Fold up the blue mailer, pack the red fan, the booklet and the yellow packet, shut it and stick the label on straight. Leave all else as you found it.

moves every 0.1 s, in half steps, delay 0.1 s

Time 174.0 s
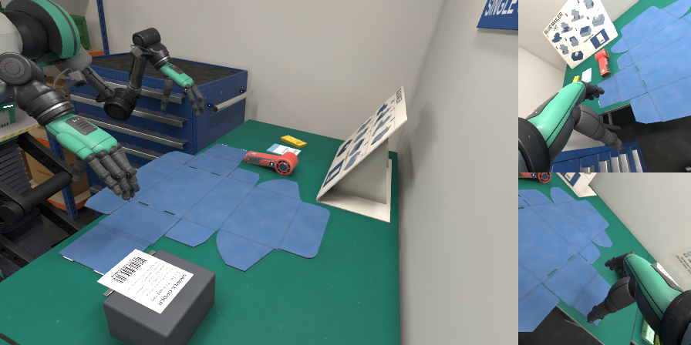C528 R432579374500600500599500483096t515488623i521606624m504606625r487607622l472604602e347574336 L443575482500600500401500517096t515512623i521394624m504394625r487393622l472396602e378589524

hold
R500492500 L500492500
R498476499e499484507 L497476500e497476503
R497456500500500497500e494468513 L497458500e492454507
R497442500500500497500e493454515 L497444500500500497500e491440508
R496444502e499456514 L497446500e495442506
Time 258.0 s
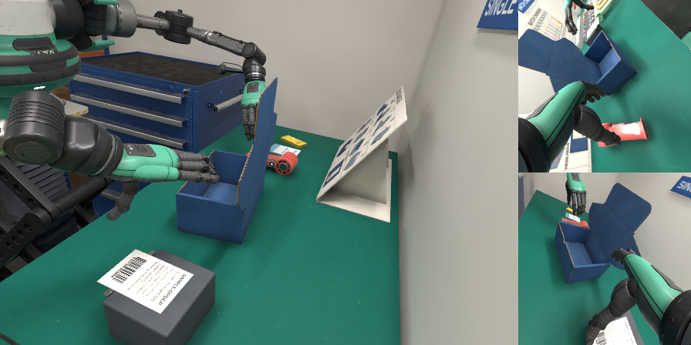C528 R465572355513595528583474549096t515465607i521628608m504629609r488629605l470624584e359557315 L504578462526596494519501598088t515505625i521402625m504402625r487401622l473404606e432520533

R481488472519540502500 L590538493494528472500
R481488472520540501500 L596544477494530472500
R481488472517538501500 L590540477494528472500
R487494484510524500500 L557524484497518482500
R494498495 L521510493499508492500
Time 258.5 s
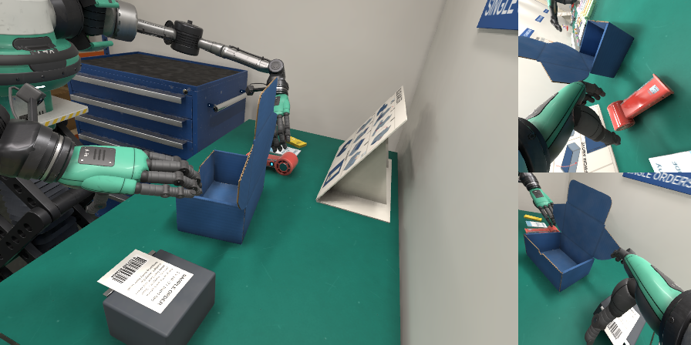C528 R461569348524590537594469513096t515465607i521628608m504629609r488629605l470624584e346556314 L528587460543588479542501591088t515505625i521402625m504402625r487401622l473404606e444529517

R497500500500502500500
R500498500500500500500
hold
hold
L498498499
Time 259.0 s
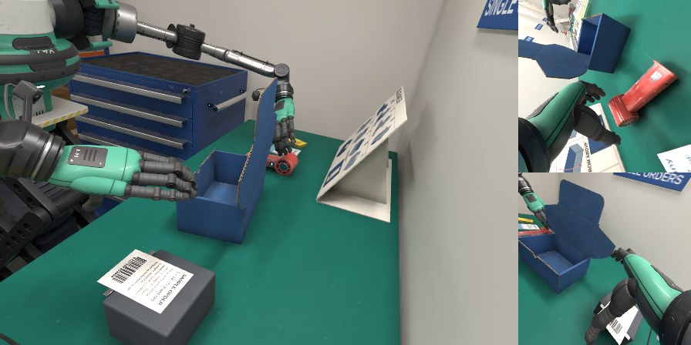C528 R461569348525589537594469511096t515465607i521628608m504629609r488629605l470624584e345556314 L529588459545587478543500590088t515505625i521402625m504402625r487401622l473404606e444529516

hold
hold
hold
L493544499t500498500i500503500m500503500r500503500l500503501
L487586497t500496500i500505500m500505500r500505500l500505502e498530490
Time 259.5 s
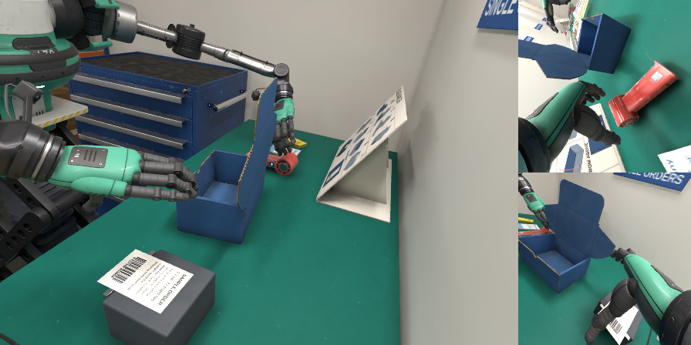C528 R461569348525589537594469511096t515465607i521628608m504629609r488629605l470624584e345556314 L528588459545587478543500590087t515505625i521402625m504402625r487401622l473404606e444530516

L488588498i500505500m500505500l500505502e498530486
L496552499t500496500i500505500m500505500r500505500l499506501
L500522500t500497500i500505500m500505500r500505500l499504500
L497508500t500497500i500505500m500505500r500505500l499503500
Lt500497500i500505500m500505500r500505500l500495498
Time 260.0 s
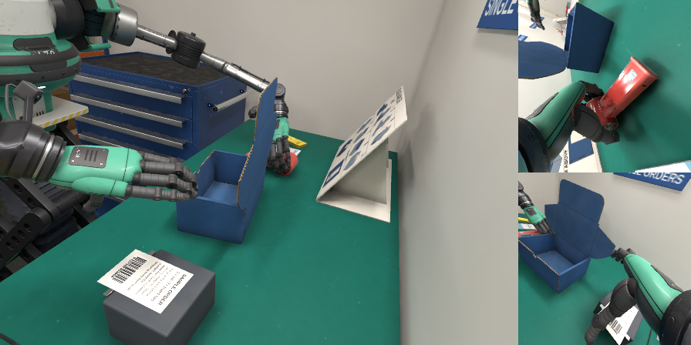C528 R461569348525589537594469511096t515465607i521628608m504629609r488629605l470624584e345556314 L527603459545587478543501590073t515499625i521410625m504410625r487409622l473415610e444535513

L500500503501500498500t500497500i500505500m500505500r500505500
Lt500497500i500505500m500505500r500505500
Lt500497500i501500500m500501500r500505500
Lt500497500i500499500m500499500r500505500l499496499
Lt500497500r500505500
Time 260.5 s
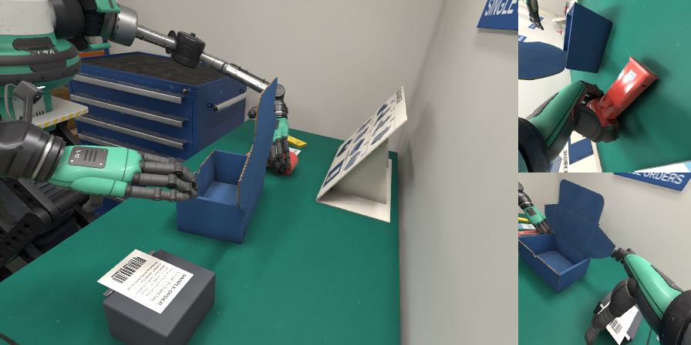C528 R461569348525589537594469511096t515465607i521628608m504629609r488629605l470624584e345556314 L527603459545587479543500590064t515494625i521415625m504415625r487416622l473413610e444535514

Lt500497500r501500500
Lt500497500r500499500
Lt500496500i500503500m500501500r500501500
Lt501484499i500509500m500505500
Lt501472496i500515499m500508499r500504500l500501500
Lt502469495i500516499m500508499r500505499
